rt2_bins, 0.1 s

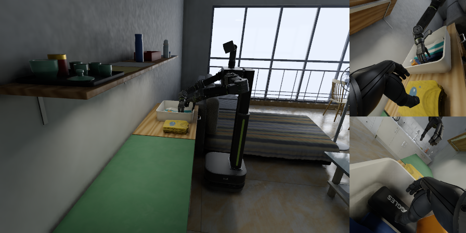R 486 166 862, 0 16 -99, -7 98 16, 59, tips 13 3 105, 18 75 105, 4 76 105, -11 75 102, -23 77 91. L 397 398 1001, 18 -18 -97, -69 68 -25, 52, tips 12 -7 104, 18 -72 105, 3 -72 105, -11 -71 102, -24 -74 91. Base. Camera 279 1964 1500, 15 -93 -35, -99 -16 2

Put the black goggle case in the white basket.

0 128 126 138 128 128 127 68 128 128 128 128 128 128 128 128 128 128 128 128 128 128 128 128 128 128 128 128 128 88 128 128 128 128 128 128 128 128 128 128 128 128 128 128 128 128 128 128
